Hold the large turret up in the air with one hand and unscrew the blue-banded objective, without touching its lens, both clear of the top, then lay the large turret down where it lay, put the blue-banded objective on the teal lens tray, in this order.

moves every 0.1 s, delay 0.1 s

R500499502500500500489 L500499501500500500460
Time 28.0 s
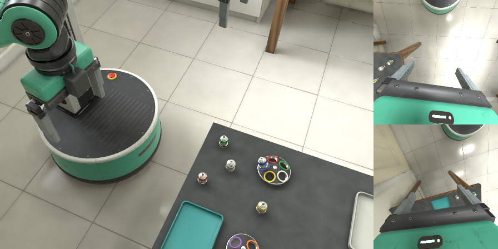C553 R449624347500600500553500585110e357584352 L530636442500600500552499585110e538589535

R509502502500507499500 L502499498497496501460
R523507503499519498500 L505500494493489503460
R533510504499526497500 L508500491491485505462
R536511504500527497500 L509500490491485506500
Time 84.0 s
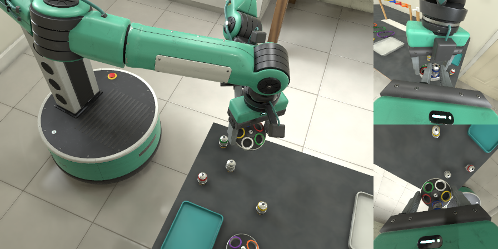C553 R534663362499600504401500483080e442594375 L533652367504540409400499495020e524588502

R491498502500545499500e492494493 L499498501500490500500
R491498504500544500500e492496494 L500497501500490500500
R492498505500537500500e495497496 L499498501500492500500
R494498505500529500500e497497498 L500498501500494500500e489494489
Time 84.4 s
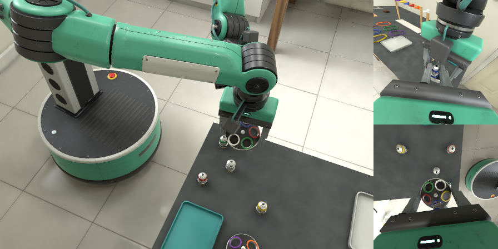C553 R530663363502600503411501546080e437591371 L533652368517540410402500481020e515575493

R497499504500516500500e501499501 L500498501500496500500
hold
hold
R500498502500500499500
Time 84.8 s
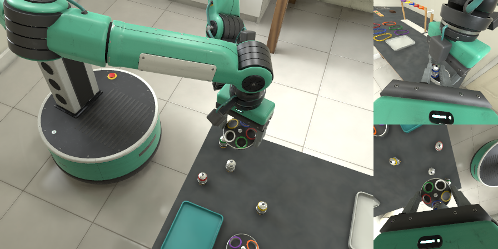C553 R529663363502600503418500558080e436590371 L533652368520541411402500478020e513574491

hold
hold
R500498501500495500500 L499498501499501501512
R502498500500487500500 L499498502499503501500
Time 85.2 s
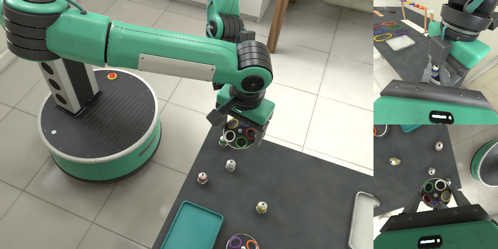C553 R530663363503600503417501555080e436590371 L533651367520541411402500479030e513574492

R505499499499474500500 L499500502500506501500
R507498499499461500500 L499499501500509500500
R508498500500455500500 L499500502500510500500
R508498501500454500500 L499499502499510500500
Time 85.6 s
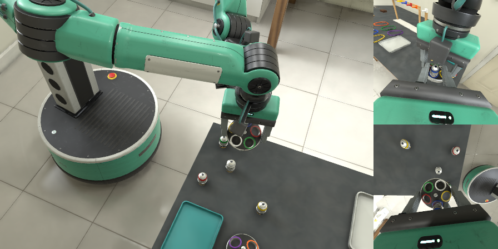C553 R533663363500600504400500505080e441593374 L533652367509541409400500490032e521583498

R508498502499453500500 L498499502499511500500
R508498504499455499500 L499499502500510500500
R507497505500461499500 L499499502500508500500
R504498505500470500500 L498498502499507500500
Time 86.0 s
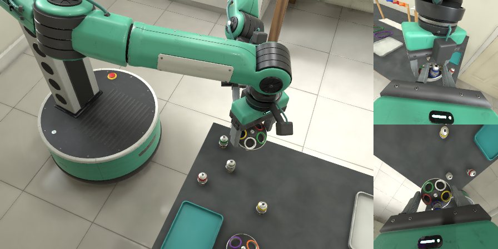C553 R537663363498600503419500441080e446596378 L533652367496541409400500505032e528599506

R501498503500484500500
hold
hold
hold
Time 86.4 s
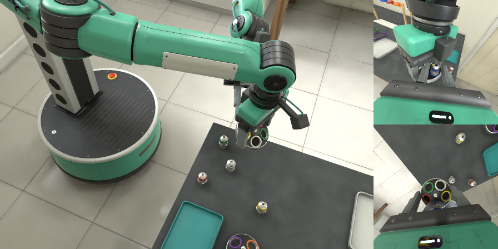C553 R537663364498600503428501431080e447596379 L533652368493540409400500508032e529603507

R498498501500506500500 L499498501500499500483
R496498500500515500500 L499498501500497500500
R493498498500529500500 L498497501500494500500
R491498498500540500500 L498497501500491500500
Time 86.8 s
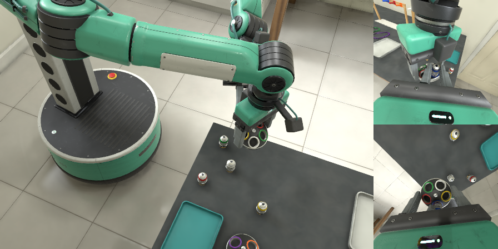C553 R536663363499600503413500451080e445596377 L533652368497540409400500503021e528597505

R490498499500544500500 L498497501500490500500
R490498500500545500500e494495494 L499497501500490500500
R491498502500546500500e493492495 L500497501500490500500
R491498504500544500500e492496494 L500497501500490500500
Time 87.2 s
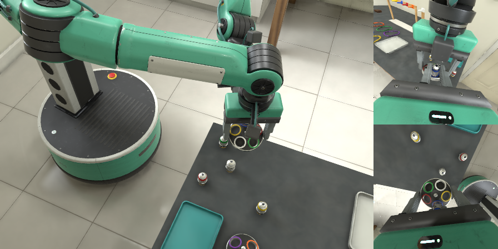C553 R532663362501600503402500518080e439592373 L533652368511540409401500488021e519580497

R492499505500537500500e493499495 L499497501500492500500
R494499504500529500500e496498498 L500497501500494500500
R497499503500517500500e501499501 L500498501499496501500
hold
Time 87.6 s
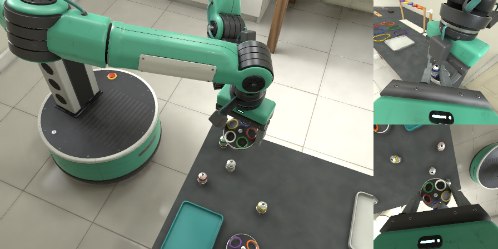C553 R529663363502600503418500558080e436590371 L533652368520541411402500478021e512573491

hold
hold
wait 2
R500499501500495499500 L499498502500501500512e508510505
R502499501500487499500 L499498502500503500500
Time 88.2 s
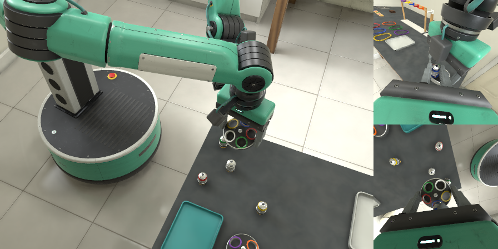C553 R529663363502600503418500557080e436590371 L533652368520541411402500478020e513574492

R505499500499474500500 L499498502499506501500
R507498499499461500500 L498499501499509501500
R509497499500455500500 L499500502500510500500
R509497501500454500500 L499500502500510500500
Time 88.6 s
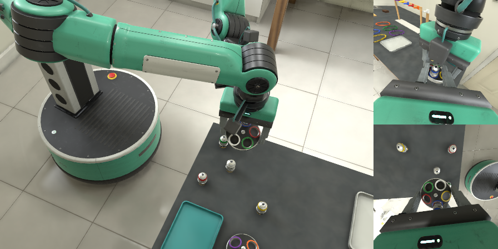C553 R532663362501600504401500514080e440593374 L533652367511540409401499488032e521583499

R508498503499453500500 L498499502500511500500
R508498504499455500500 L498499502500510500500
R506497505500461500500 L499499502499508500500
R504498505500470499500 L499498502499507500500
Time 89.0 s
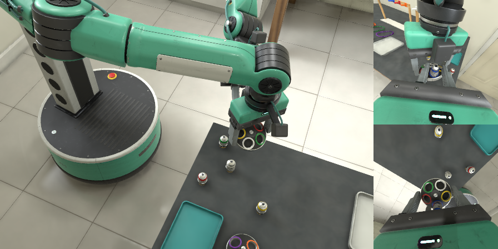C553 R536663363498600503415500447080e446596379 L532652367497541409400499503032e528599506

R501498503500484499500
hold
hold
R499498501500500500500
